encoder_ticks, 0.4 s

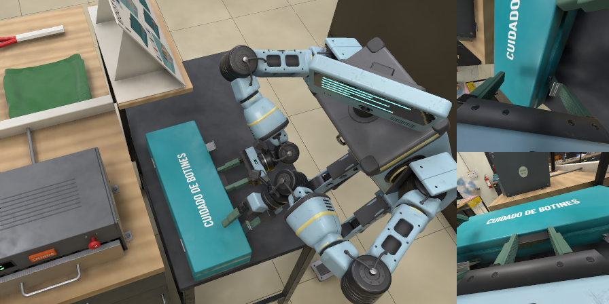R joints 140 12 -124 128 20 -101 -51, 533 -55 77, 97 -2 -24, -2 -100 0, 60. L joints 130 33 -93 122 52 -87 -1, 551 103 82, 67 -1 -74, -74 2 -67, 110. Torso joints 305. Base. Camera 843 583 1278, -25 -50 -83, -92 38 5
3645,2186,641,3507,2275,896,1466,60,3524,2429,987,3436,2644,1063,2040,110,305,0,0,2048

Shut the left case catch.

3645,2185,643,3507,2278,896,1466,52,3531,2420,1007,3375,2721,1076,1984,110,304,0,0,2048
